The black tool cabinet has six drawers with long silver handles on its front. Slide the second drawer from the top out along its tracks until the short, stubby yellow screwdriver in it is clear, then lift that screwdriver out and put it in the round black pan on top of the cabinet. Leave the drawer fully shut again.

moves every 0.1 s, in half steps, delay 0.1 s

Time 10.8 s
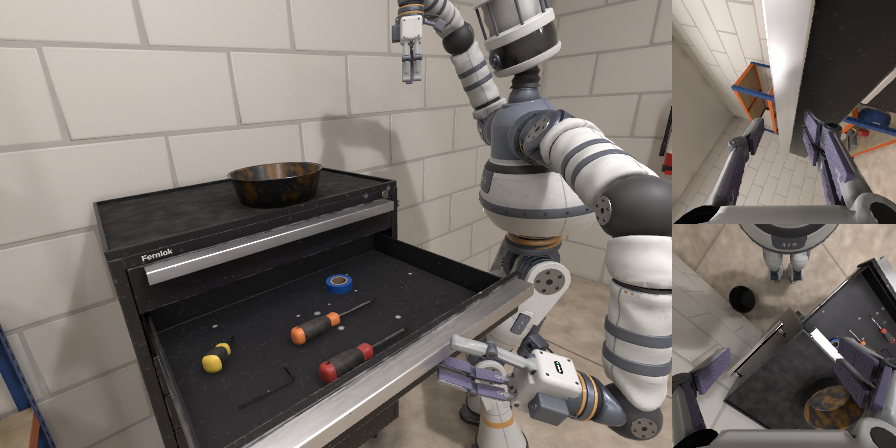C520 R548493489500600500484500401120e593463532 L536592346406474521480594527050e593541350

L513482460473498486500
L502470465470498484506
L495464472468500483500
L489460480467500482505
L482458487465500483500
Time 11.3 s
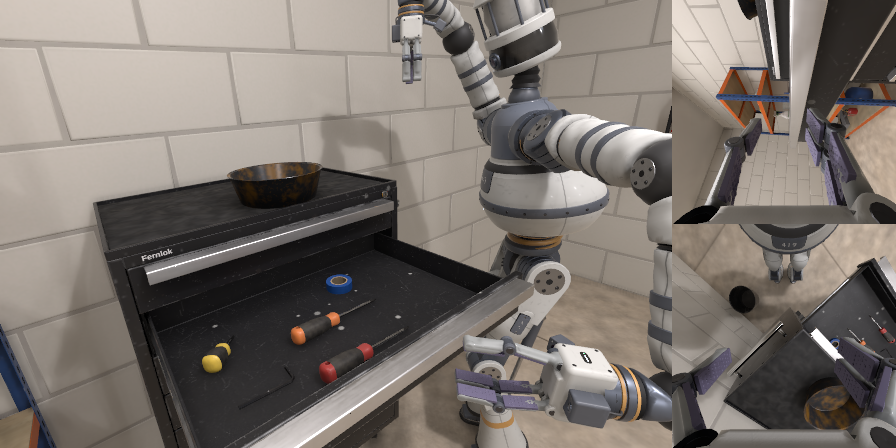C520 R548493489500600500484500401120e593463532 L538586336403494524494600501059e600530348

L476456493465500483506
L471456499467500484500
L466458503467500484505
L462460510467502482500e519438515
L455462515467502482500e510442517
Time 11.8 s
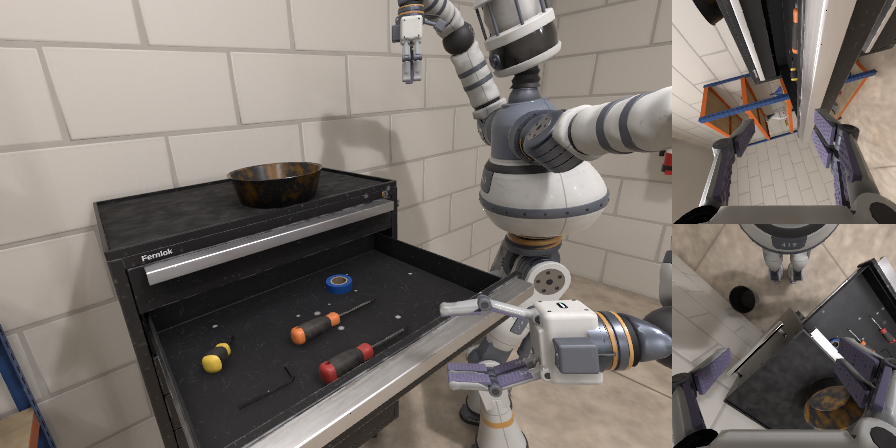C520 R548493489500600500484500401120e593463532 L530575335404516522509595471073e612512349

L452466520467500484503
L447470524467500484500
L442474528467500484500
L438480530465500483500
L432484535465500483500e486492502
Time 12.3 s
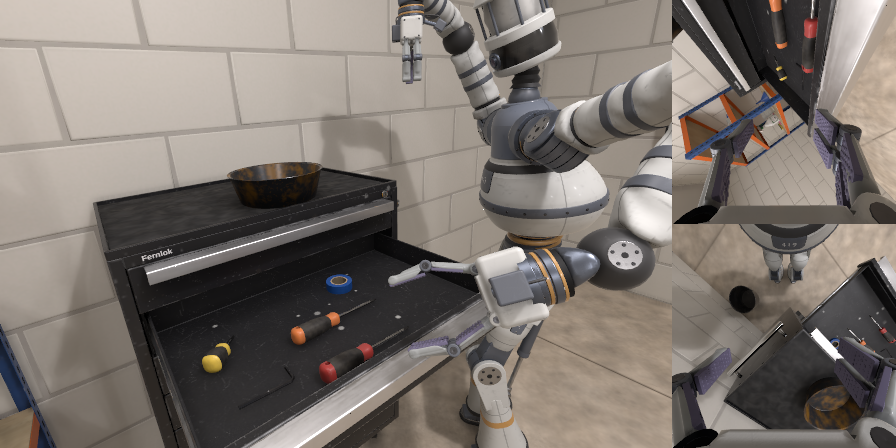C520 R548493489500600500484500401120e593463532 L516567340408536514522579443076e614501353

L428490540467500484500
L426498543468500483500
L422504548468502483500
L415508553467502484500
L407512552467500484500
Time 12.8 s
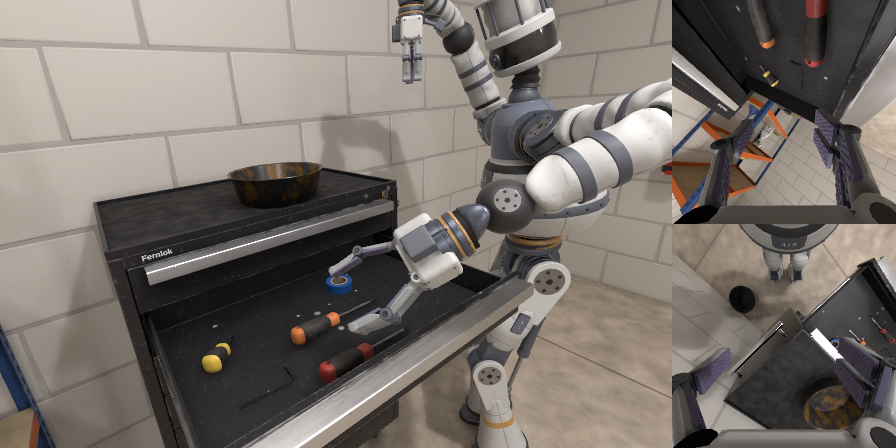C520 R548493489500600500484500401120e593463532 L500566350414551502532557424076e610508350

L406520551469498485500
L406530551469498485500
L406538551469498488500
L406544547472500488500
L407550545472500488500e387564560
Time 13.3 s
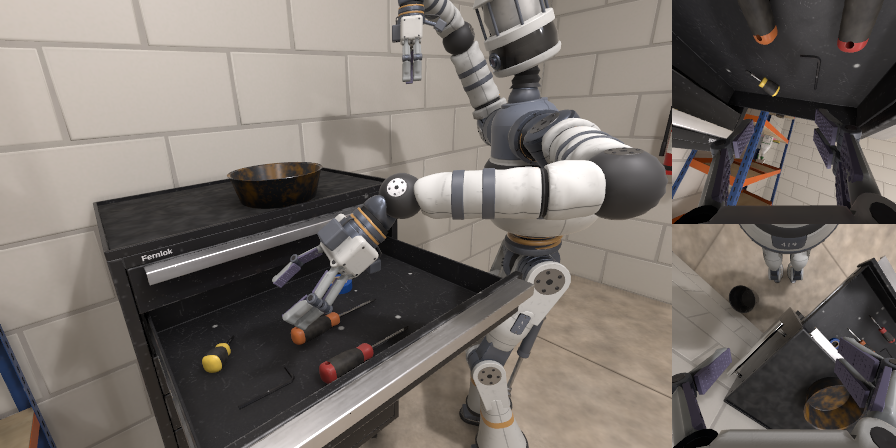C520 R548493489500600500484500401120e593463532 L473574363423562484538525411076e585533351

L414552540474500489500
L424550532479500492500
L442544520485500494500
L461532514488500496500
L477520508
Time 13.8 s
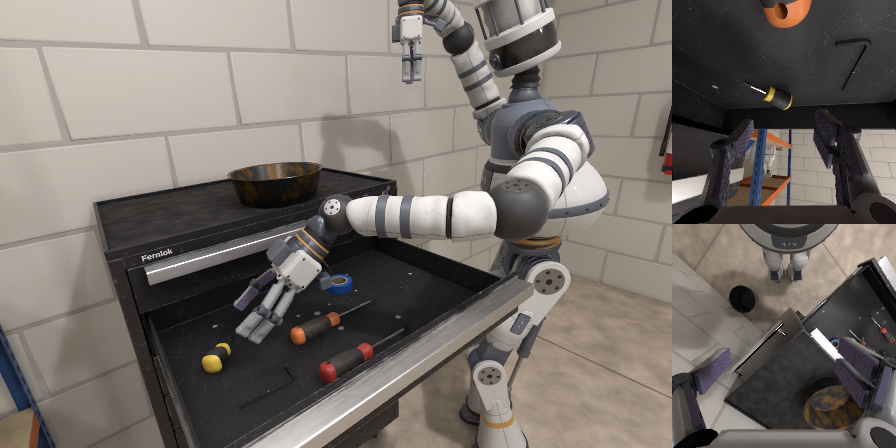C520 R548493489500600500484500401120e593463532 L454586370429564472540504408076e561545367

L490510508497500500500
hold
hold
hold
hold
L493508500
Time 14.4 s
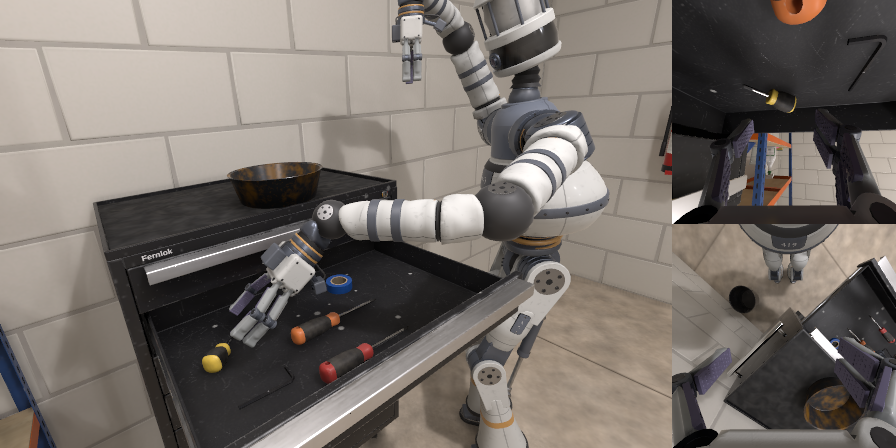C520 R548493489500600500484500401120e593463532 L453588371429564470540502408076e558546370

L484516499497502498500
L473526496495502497500
L466532496492502497500
L468534497492502497500
L472530495492502497500
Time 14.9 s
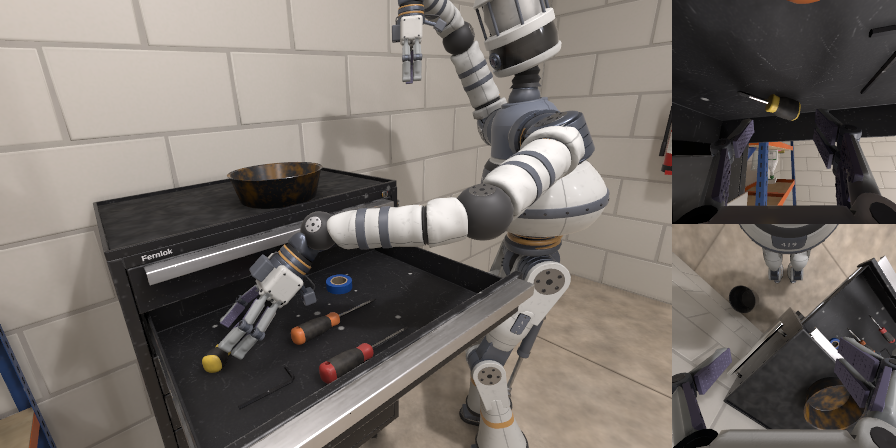C520 R548493489500600500484500401120e593463532 L447594370430564469539497408076e554547376

L479524492494502498500
L481522492496502499460
L486518492496500499460
L490514493496500499460
L495508497
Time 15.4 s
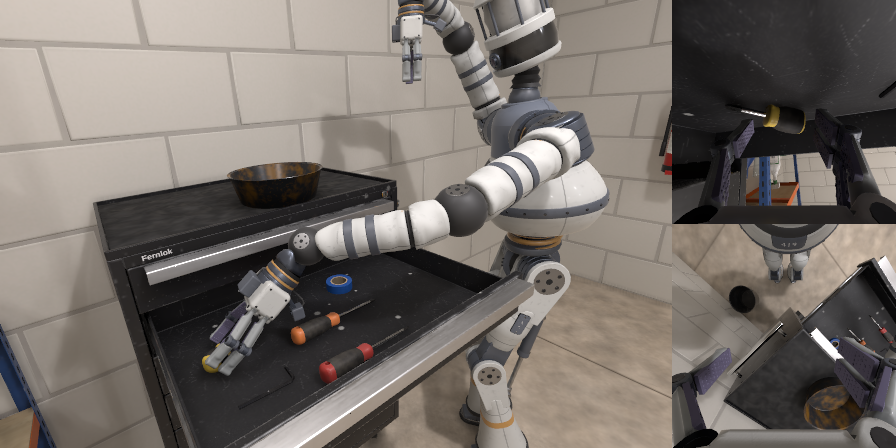C520 R548493489500600500484500401120e593463532 L442600368431564467537492408074e548549385

L498502499500500500460
L500500500500500500490
L500500500500500500490
L500500500500500500490
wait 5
L505490503
L513478506501502498500
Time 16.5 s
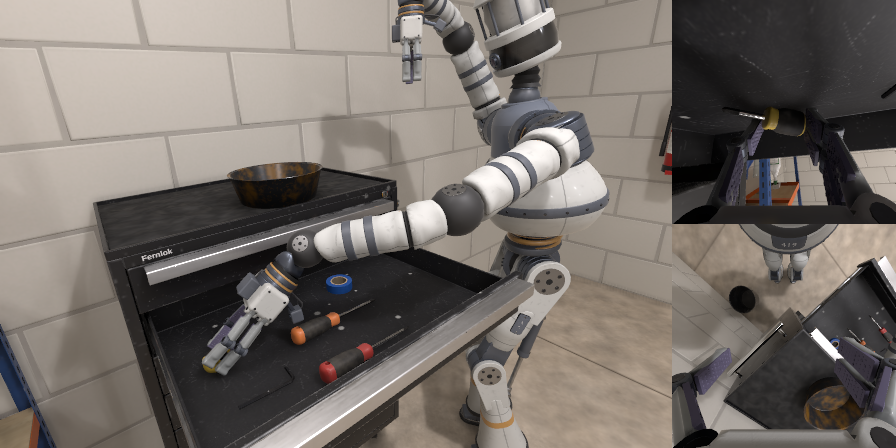C520 R548493489500600500484500401120e593463532 L441600368431564466537492408053e547549386

L522458510502504497500e521490459
L530442513503504495500e525484454
L533426518505504493500e525474454
L538414522504506491500
L540406526504508491500
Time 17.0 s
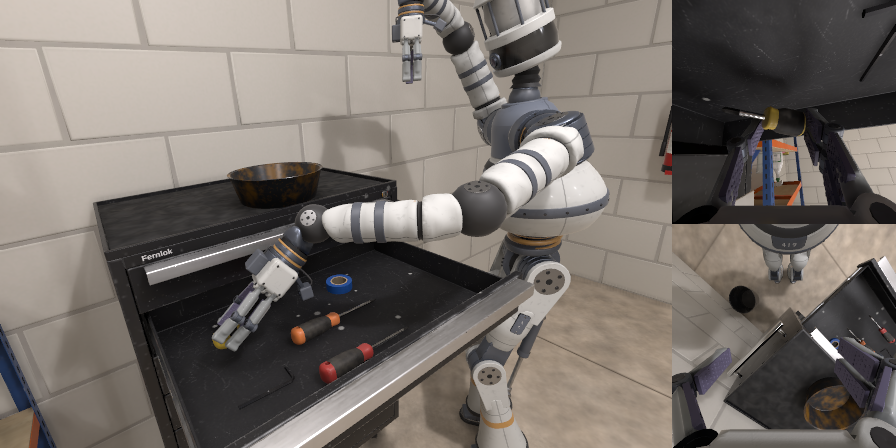C520 R548493489500600500484500401120e593463532 L447588371432567469535493407053e553546376

L539400527504508491500
L540400530504506491500
L538400534504506491500e504466491
L535402537504506491500
L533400543504506491500
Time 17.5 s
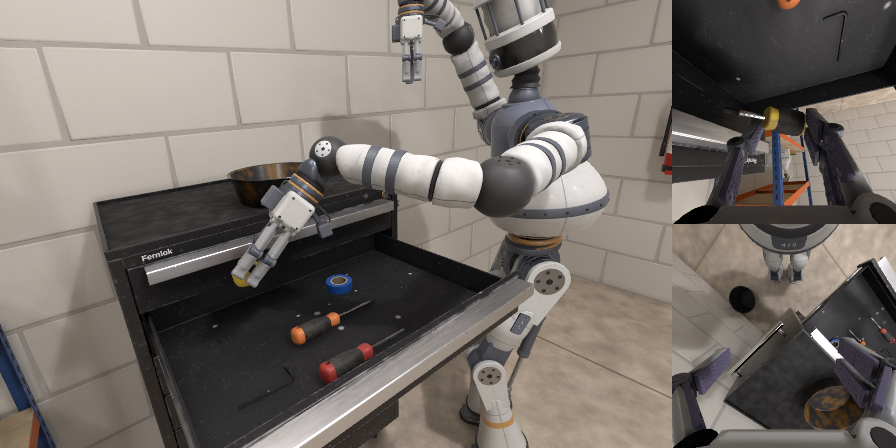C520 R548493489500600500484500401120e593463532 L458563379435572476528493404053e557535369

L531402551503506492500
L529406559503504492500
L526416567503504492500
L522422576
L520432587502502497500
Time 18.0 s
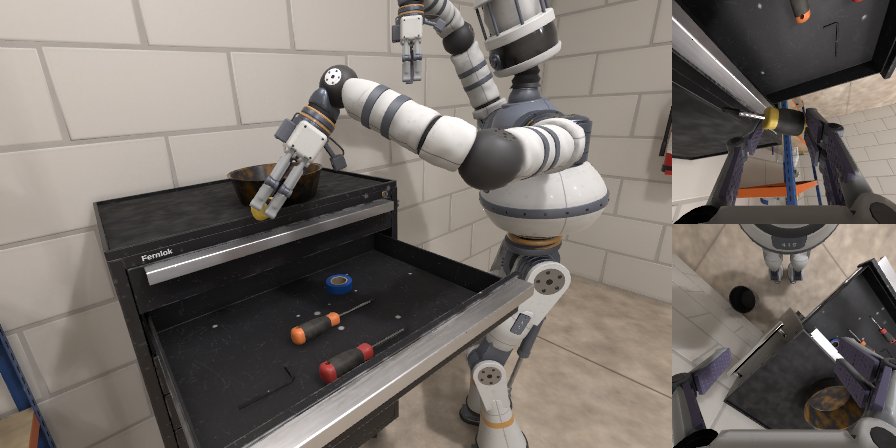C520 R548493489500600500484500401120e593463532 L466538392440577481524494403053e553525373

L516442596502500497500
L510456605e469452559
L505468608500498500500e471456565
L501480610e472468571
L500490612500498503500e476468573
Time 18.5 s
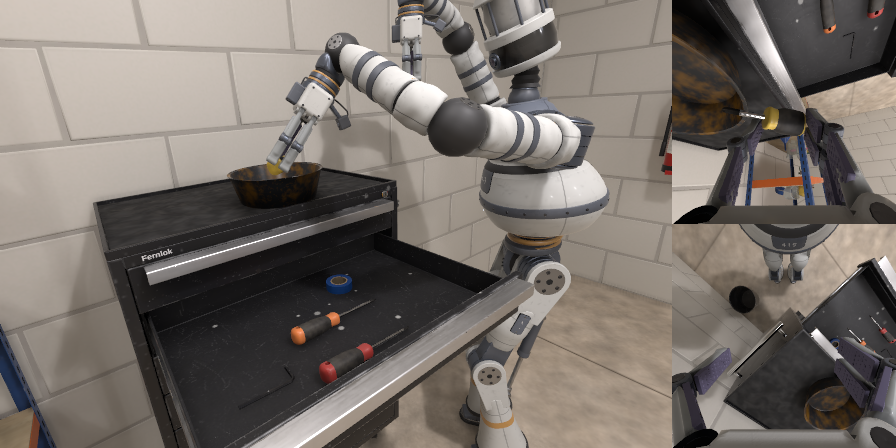C520 R548493489500600500484500401120e592463532 L469525417441579481524494403053e544514387

L497504613499496502500e478474577
L495506609499496504500
L495506599499496504500
L494508581499496504500
L496508558
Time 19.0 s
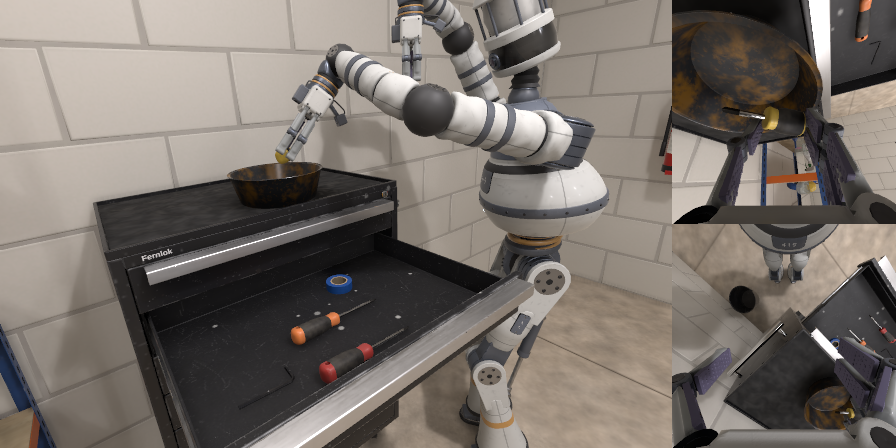C520 R548493489500600500484500401120e593463532 L469525443441577478528494404053e539508408

L496506537
L499502516
hold
hold
hold
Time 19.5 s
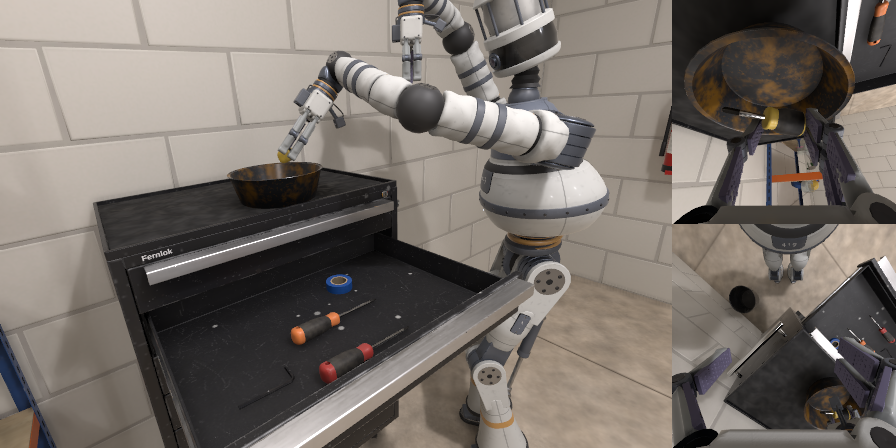C520 R548493489500600500484500401120e593463532 L468526455440577477529494405053e538508416

L497512498
L492524497
L483546496
L478562497
L480564498e492540497
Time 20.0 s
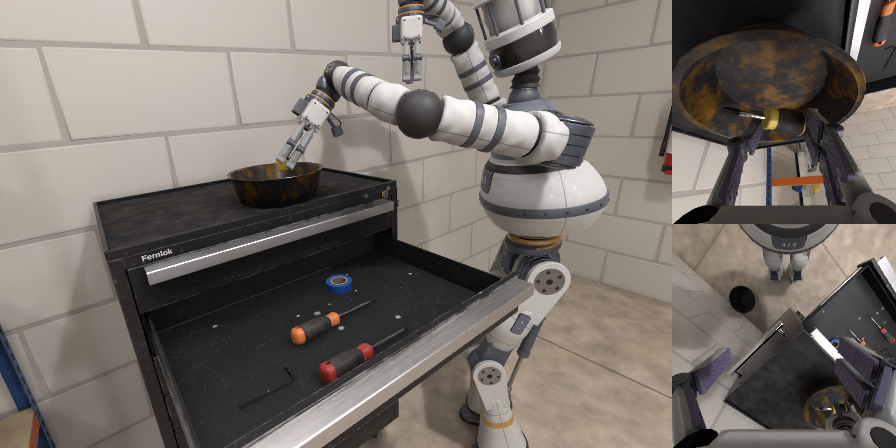C520 R548493489500600500484500401120e593463532 L465533454440577477529494405053e537510415

L484554499
L490544498
L493536500
L496528499
L498520499500500500523
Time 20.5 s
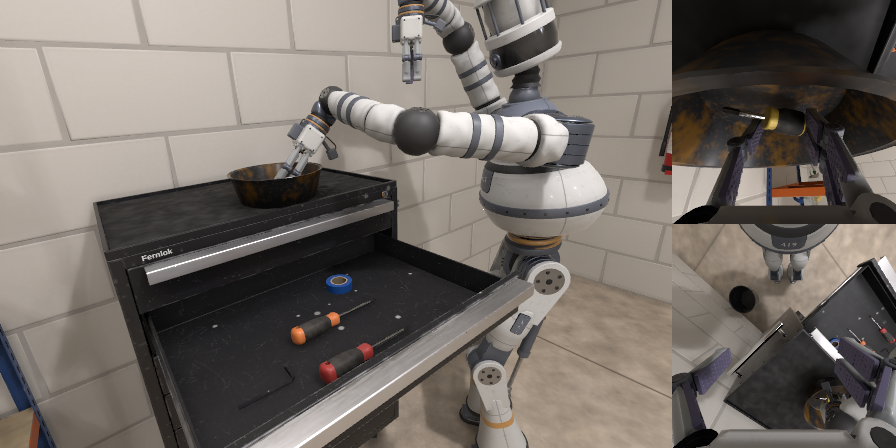C520 R548493489500600500484500401120e593463532 L462546454440577477529494405053e536518415

L498510499
hold
hold
hold
hold
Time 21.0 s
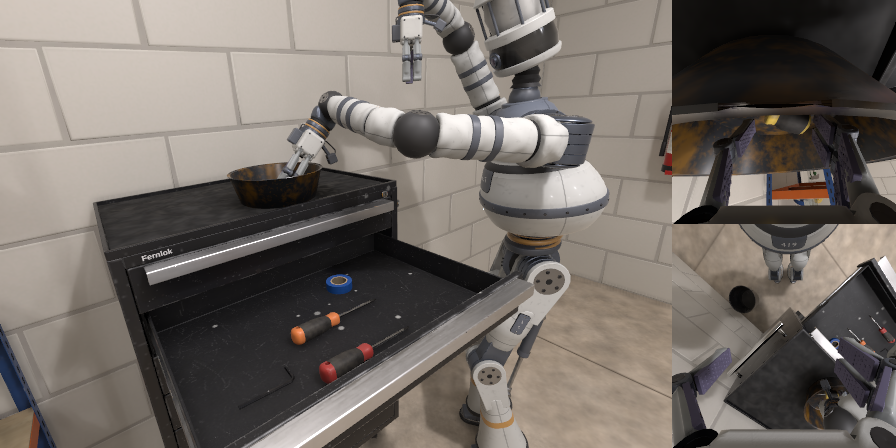C520 R548493489500600500484500401120e593463532 L462548453440577477529494405077e536519414

hold
hold
hold
hold
L503488500
L506472499
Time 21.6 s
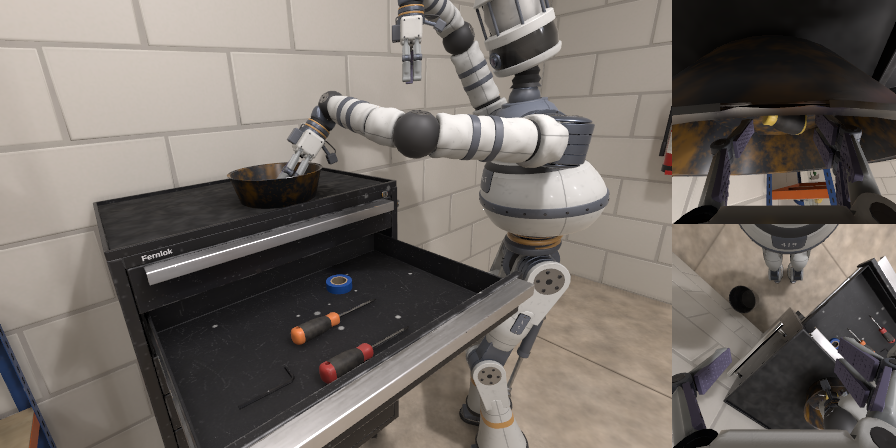C520 R548493489500600500484500401120e593463532 L462548453440577477529494404076e536519414

L508450496502502501500
L514432488500504503500
L521422470500506503500
L529420452502510504500e515474444
L538430431501512506500e521486417
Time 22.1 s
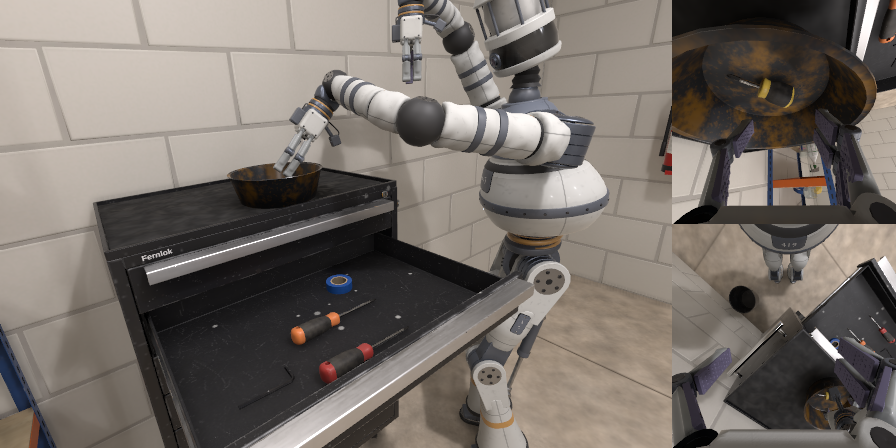C520 R548493489500600500484500401120e593463532 L465534450438576479526495404076e538512410

L543448418500514507497
L547470408501512506500
L548482404503510507486
L550494403503510507500
L552504402502508504470
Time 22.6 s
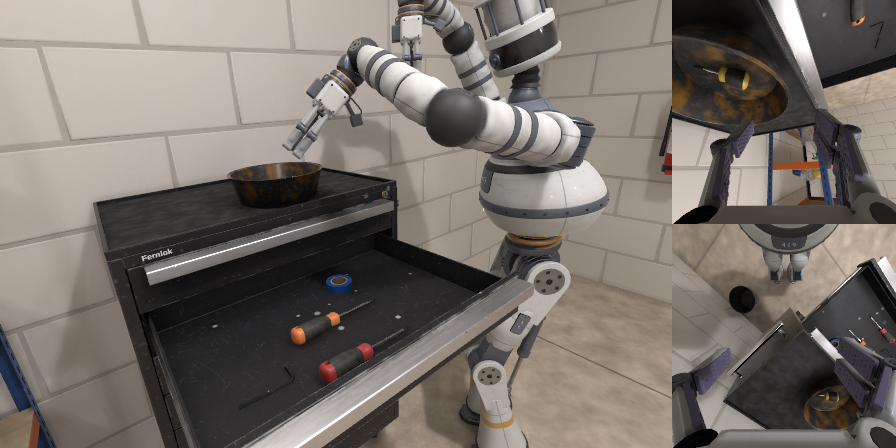C520 R548493489500600500484500401120e593463532 L476522429431571488516498401076e546512385

L550512403502506504500e569532412
L552520405500504503484
L553526403500502503500
L553530403499502502478
L553532407499500502500
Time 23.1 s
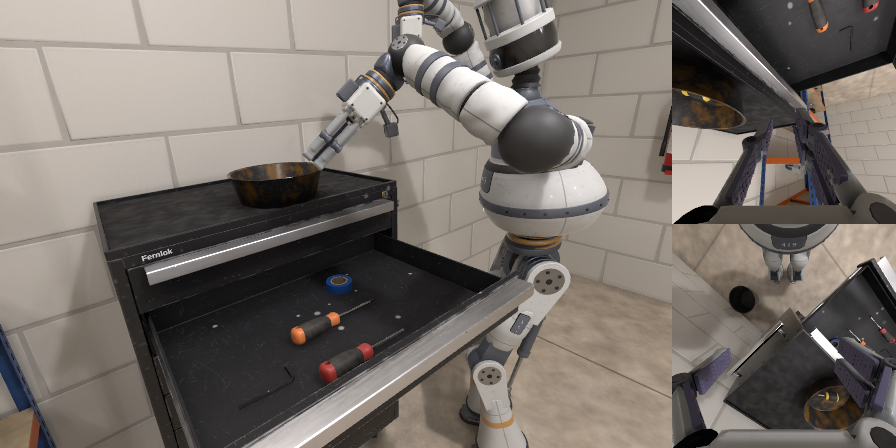C520 R548493489500600500484500401120e593463532 L490525404426567493510500401029e567519361

L553536410500500500488
L553538410500498500500
L552542412500498500495
L554546413499496502500
L551548416499496502500
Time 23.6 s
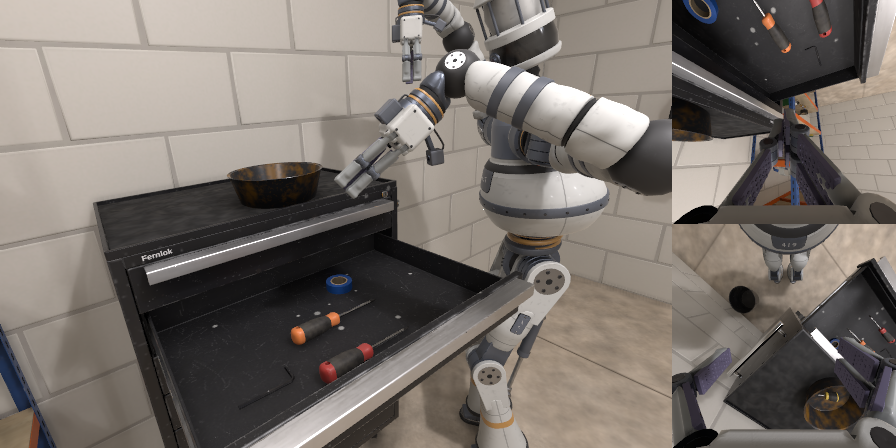C520 R548493489500600500484500401120e593463532 L504534380425566492510500401000e596525348

L552550419500496500500
L552554419500494500500e604506509
L551560421500492500500
L549564422500492500500
L548566428500492500500
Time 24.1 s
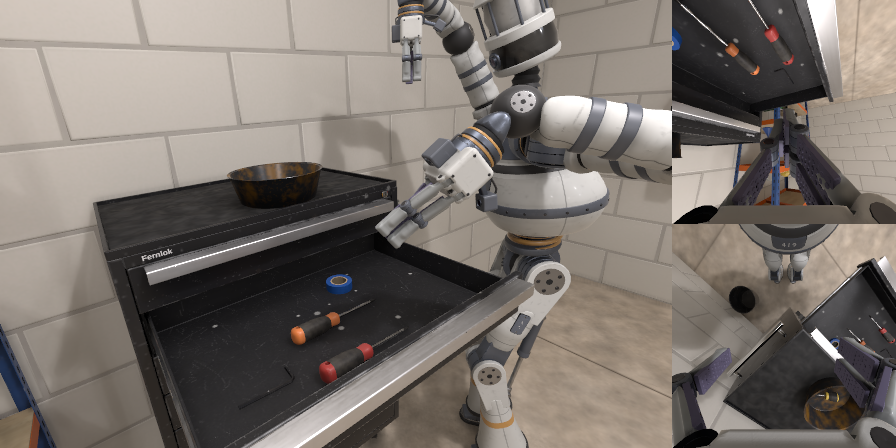C520 R548493489500600500484500401120e592463532 L517549359424564489515500401000e624528349

L545572432500492500500
L542580439500492500500
L539586444500490500500
L531590456498492499500
L522592469500492497500
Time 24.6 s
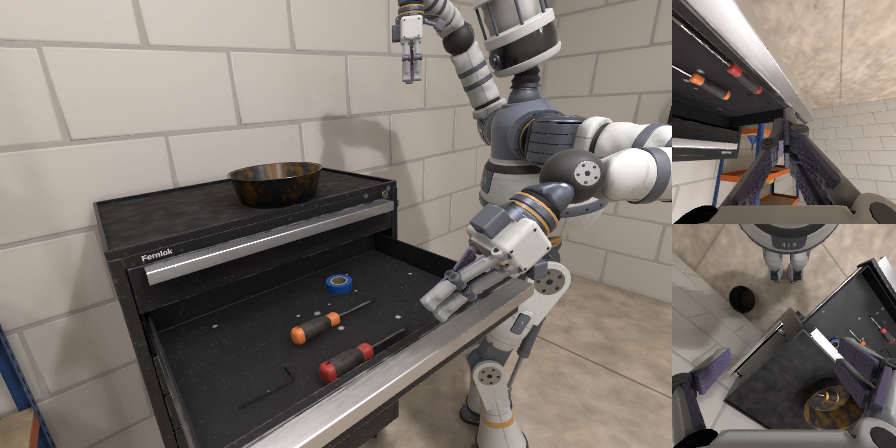C520 R548493489500600500484500401120e593463532 L528569342425564483522500402000e639531354

L511586484
L505574496501496498500
L499554504500498500500
L497534505
L498514503
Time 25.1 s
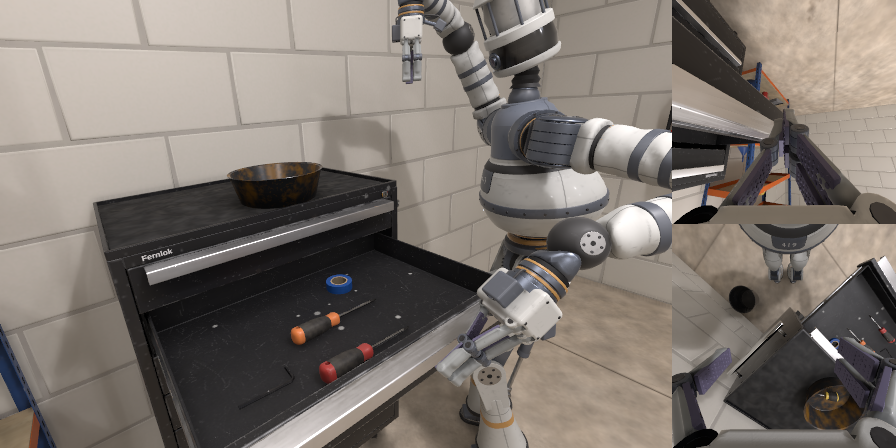C520 R548493489500600500484500401120e593463532 L531588337426564480526500403000e640537355

L499504502
hold
hold
hold
L494500508
L489500516
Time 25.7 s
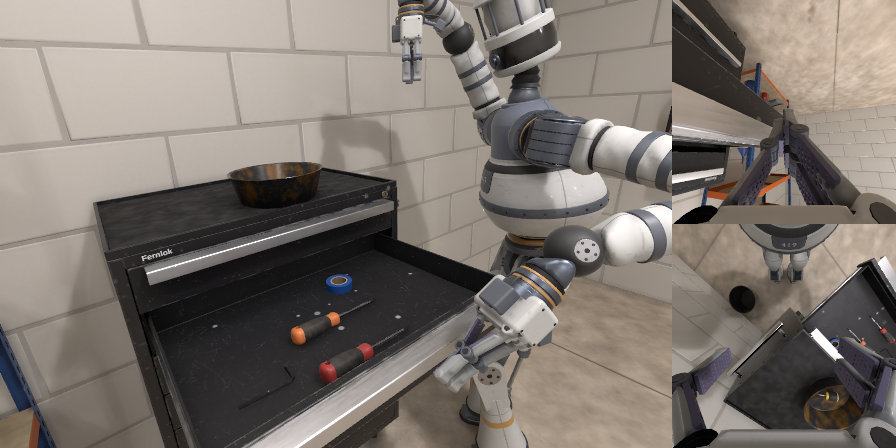C520 R548493489500600500484500401120e593463532 L531591338426564480526500403000e639538355

L482500522
L480498525500502500500
L474498538500504500500e479518495
L462498551500506500500e470520491
L449498569502510501500e453518487
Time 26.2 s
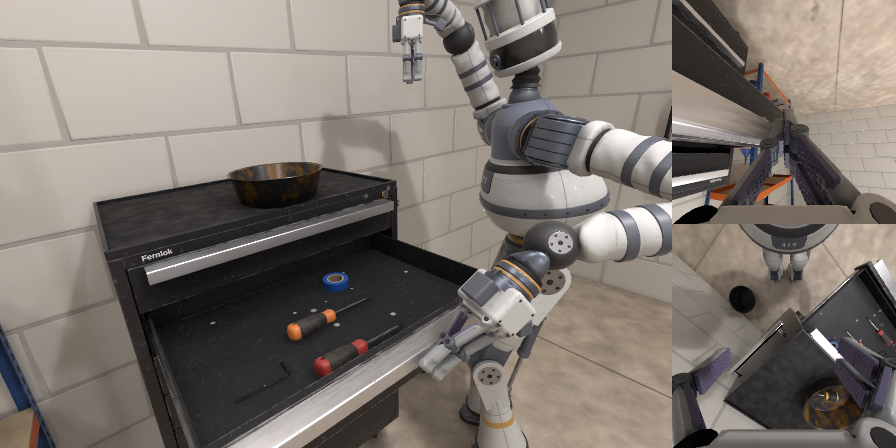C520 R548493488500600500484500401120e593463532 L526591345426564480525499403000e636541354

L441498581502514501500
L435498589502516501500
L435498593502516501500
L434498595502518501500
L435498593502520501500
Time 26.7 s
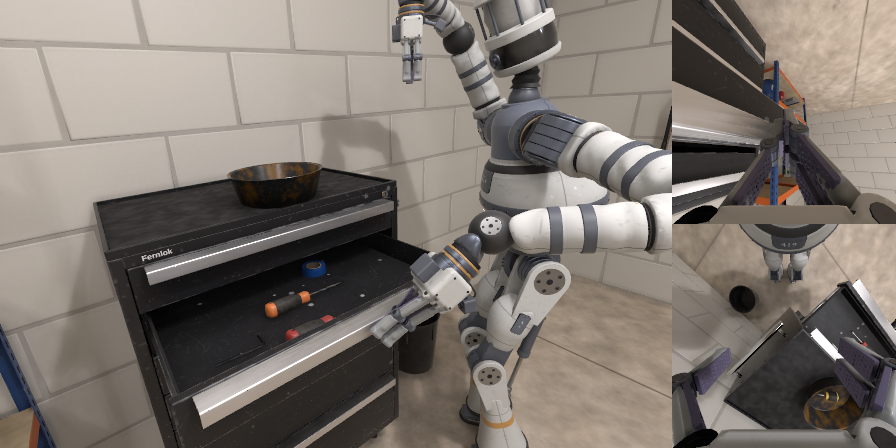C520 R548493489500600500484500401120e593463532 L512591363425564487517500401000e619543349

L436498592502520501500
L436498592500520500500
L436498592500520500500
L436500592502518501500
L438500589502518501500
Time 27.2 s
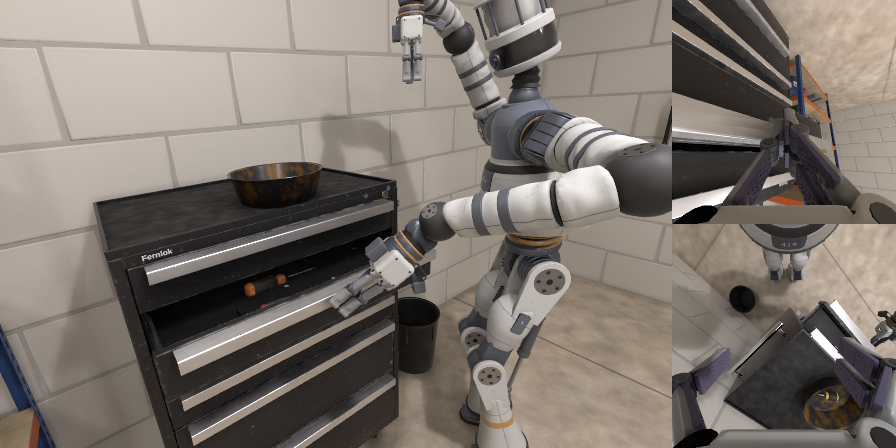C520 R548493489500600500484500401120e593463532 L494591387423564500500499400000e592531349

L440500585503516500500
L448498574501512498500
L459498562500510500500
L470498547502508501500
L476498537502506501500
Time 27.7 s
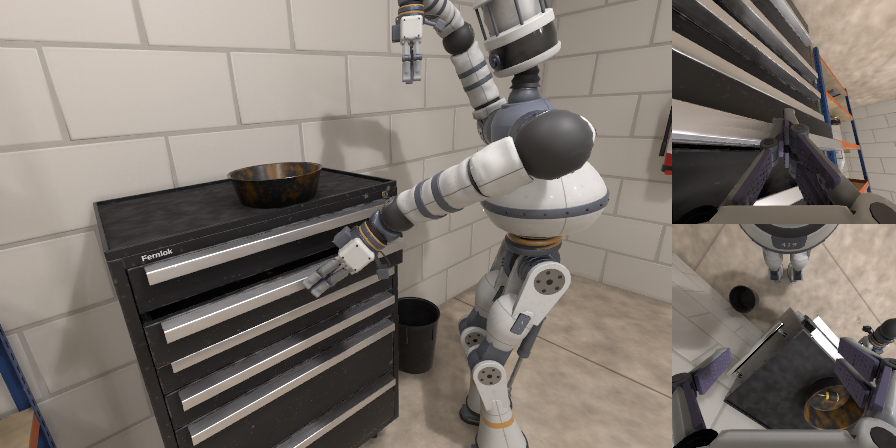C520 R548493489500600500484500401120e593463532 L482591404424565507490499400000e568520360

L481498531
L484500526502504501500
L487500522
L487500518500502500500
L488500514
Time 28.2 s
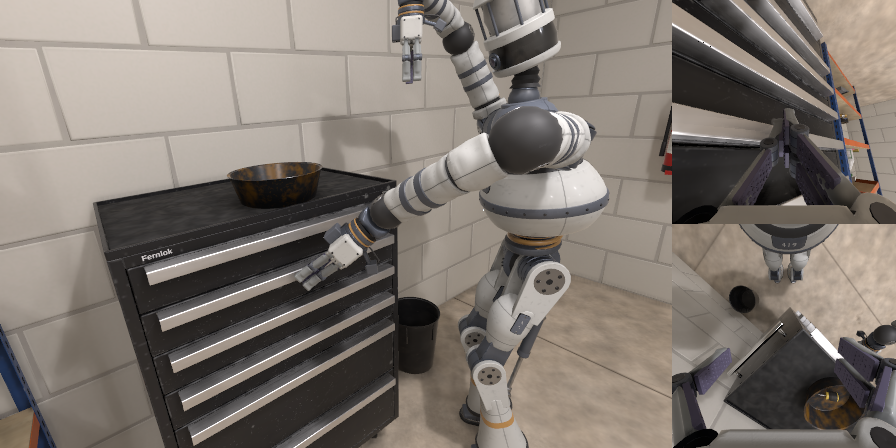C520 R548493489500600500484500401120e593463532 L476591412424564510487500401000e561519365

L491500513500502500500
L494500508
hold
hold
hold
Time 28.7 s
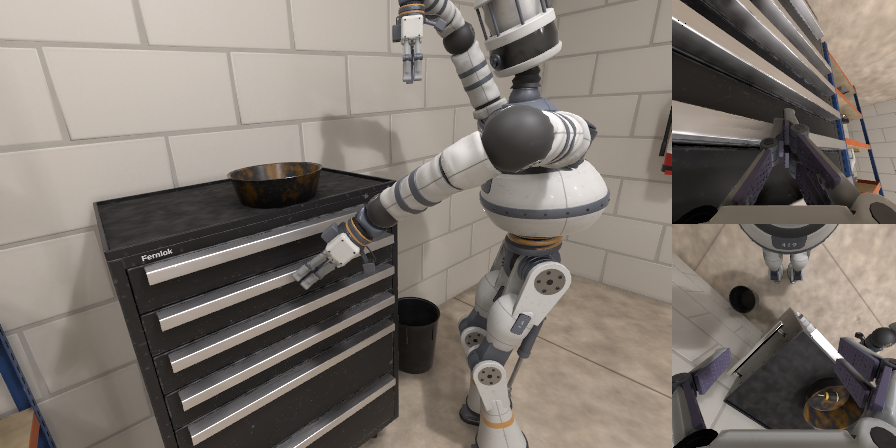C520 R549493488500600500484500401120e593463532 L475591413424564510487500401000e559518367

L504498498
L513496485500502500514
L530492457500500500500
L543484435500500500540
L552472422500500500540
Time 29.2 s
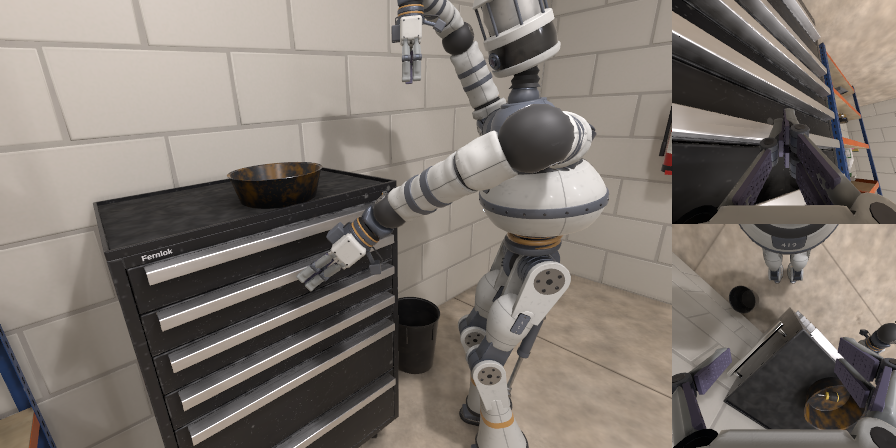C520 R548493489500600500484500401120e593463532 L479590407424564510486500401004e564519363

L553462420500500500540e611538439
L546456430500500500540
L538456441500500500527
L526466460
L516478474
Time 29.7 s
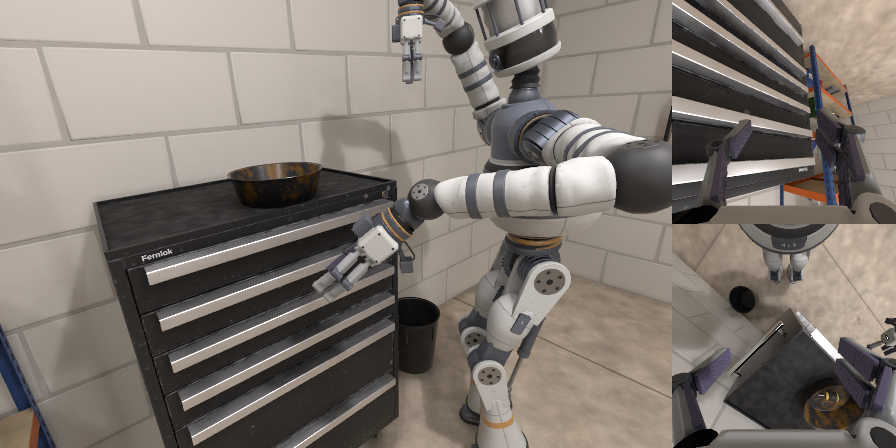C520 R548493489500600500484500401120e593463532 L491579389424564511486500401080e591530349

L508490486
hold
hold
hold
hold
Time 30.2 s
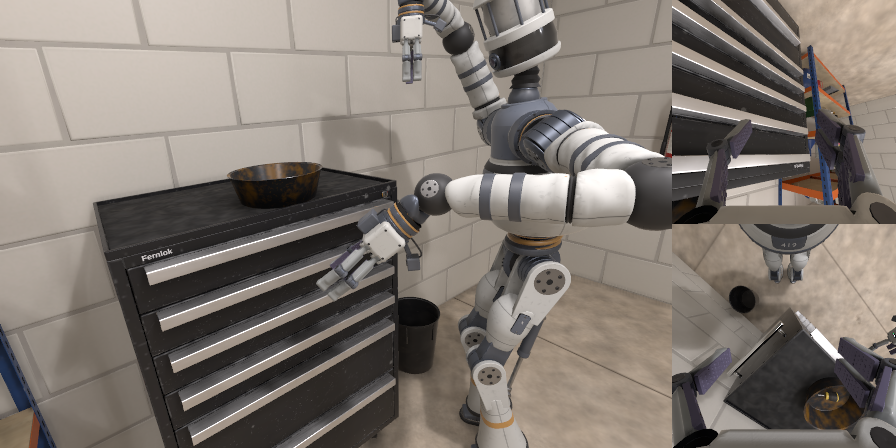C520 R548493489500600500484500401120e593463532 L493577387424564510486500401080e596536349

hold
hold
hold
hold
hold
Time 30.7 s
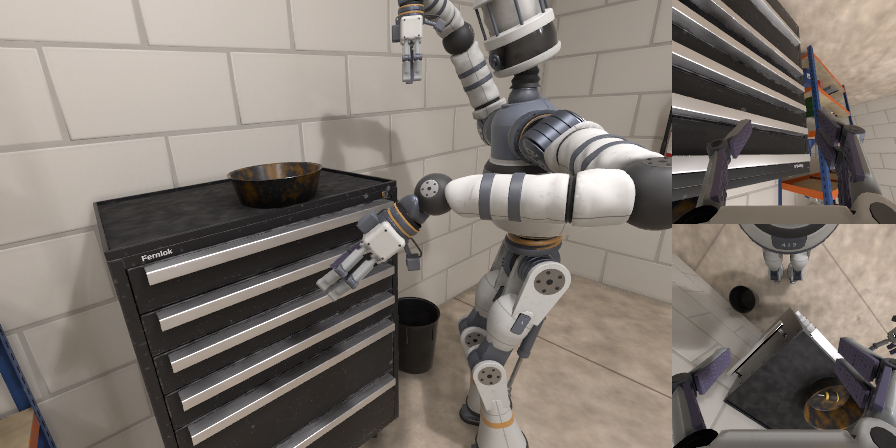C520 R548493489500600500484500401120e593463532 L493577387424564510486500401080e596536349

done
